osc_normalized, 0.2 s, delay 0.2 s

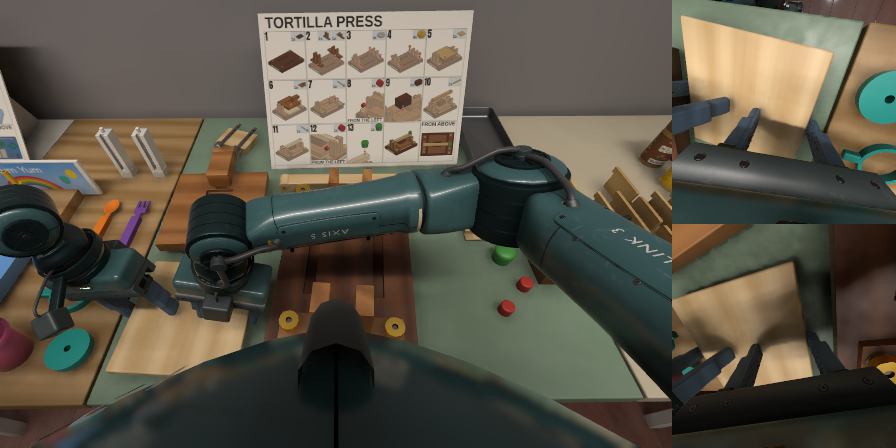R 316 162 34, 2 21 -98, -5 -98 -21, 64. L 323 284 35, -1 -21 -98, 4 98 -21, 64. Base. Head 0 51. Camera 106 0 503, 63 0 -78, 0 -100 0

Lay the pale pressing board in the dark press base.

[0.171, -0.049, 0.104, 0.003, 0.005, -0.007, -0.09, 0.173, -0.049, 0.109, -0.006, -0.001, -0.003, -0.09, 0.000, 0.000, 0.000, 0.000, 0.000]
